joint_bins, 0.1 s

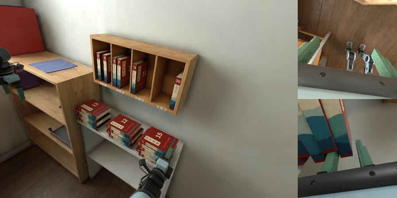R joints 64 82 -57 86 -68 -28 65, 610 -624 114, 99 -16 -1, 1 0 100, 36. L joints 133 48 -83 103 101 -103 56, 505 249 222, 0 0 -100, 0 -100 0, 110. Torso joints 333. Base. Camera 128 -628 685, 82 25 -52, 36 -93 12

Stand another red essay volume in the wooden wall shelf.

128 128 128 128 128 128 128 0 128 128 128 128 128 128 128 255 128 128 128 128
